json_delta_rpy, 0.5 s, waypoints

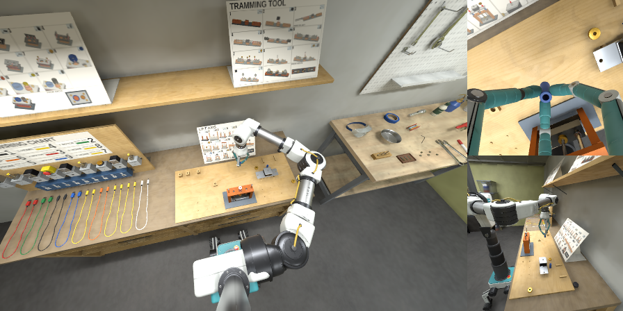R 543 -166 194, 1 0 -100, -84 -55 -1, 10, tips 0 -12 198, 11 6 199, -9 5 199. Base. Camera 52 -22 1087, 53 -11 -84, -21 -98 0

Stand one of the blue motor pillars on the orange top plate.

{"arm": {"position": {"x": -183.9, "y": -33.9, "z": 70.7}, "rotation": {"roll": 0.0, "pitch": 0.6, "yaw": 25.3}, "grip": 0.00, "thumb": {"thumb_x": 0.0, "thumb_y": 8.9, "thumb_z": -3.0}, "index": {"index_x": -14.4, "index_y": -7.8, "index_z": -5.6}, "middle": {"middle_x": 13.7, "middle_y": -7.2, "middle_z": -5.5}}, "base": {"forward": 0.0, "left": -0.1, "turn_left": 0.0}}
